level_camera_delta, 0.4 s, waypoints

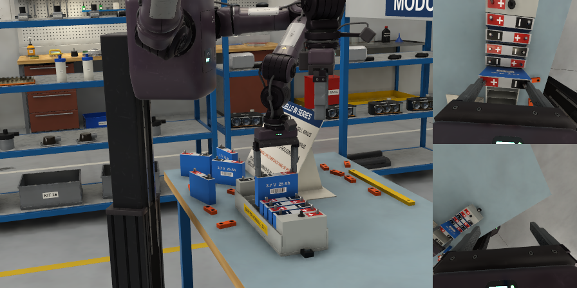R 204 221 1159, 0 100 0, -22 0 -98, 110. L 151 470 1566, 0 100 0, -96 0 -28, 95. Base. Camera 638, -1 24 97, 100 3 0

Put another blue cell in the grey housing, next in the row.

L501510501500501500490 B500500500
